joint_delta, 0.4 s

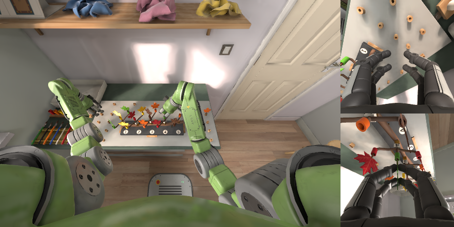R joints -21 -11 57 82 147 135 9, 488 37 1062, 21 39 -90, -87 50 1, 0, tips 18 -5 146, 18 8 146, -18 7 147, -18 -5 147. L joints 38 32 24 50 142 135 -49, 549 496 984, 12 -17 -98, 81 59 0, 27, tips 19 21 147, 18 -22 147, -18 -21 147, -18 21 147. Torso joints 799. Base. Head 0 57. Camera 104 2 1633, 54 0 -84, 0 -100 0

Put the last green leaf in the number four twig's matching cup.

R506489477524533464518500t500505497i500492497m500489495r500511495 L500501499500500499500501t500500500m500500500r500500500 B500500500 E500500
